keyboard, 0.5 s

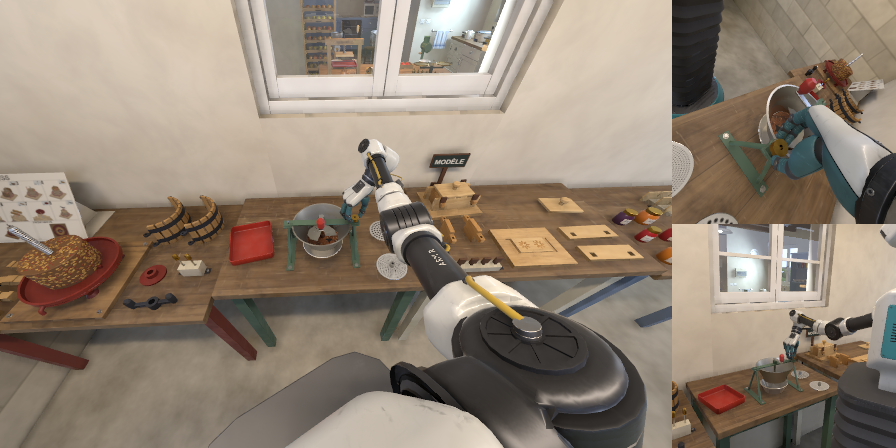R 68 573 577, -1 100 0, -89 -1 -46, 26, tips 15 25 125, 24 67 125, 6 66 125, -10 42 56, -22 42 51. Base. Head -29 47. Camera 760, 0 73 69, 100 0 0

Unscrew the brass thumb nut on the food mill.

> d1 f1 s1 e30 z11 thumb 0 -3 0 index 0 3 0 middle 1 4 0 ring 0 -2 8 little 0 -2 6
